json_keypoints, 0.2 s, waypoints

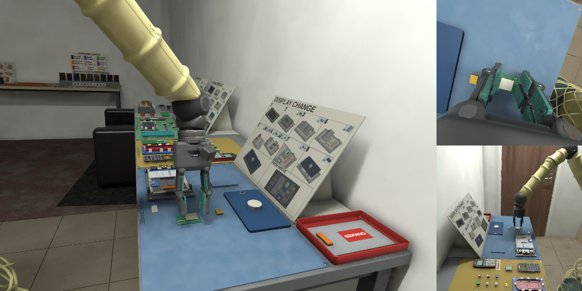R 695 -156 45, 1 -25 -97, -100 -7 1, 39. Base. Camera 613 -693 354, 23 93 -29, 97 -23 5
{"arm": {"points": [693.3, -125.9, 161.0, 724.1, -153.7, 44.6, 665.6, -158.1, 45.0]}, "base": [0.0, 0.0, 0.000]}

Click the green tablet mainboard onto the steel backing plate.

{"arm": {"points": [691.8, -124.7, 155.6, 723.1, -153.1, 39.5, 664.6, -157.5, 39.6]}}
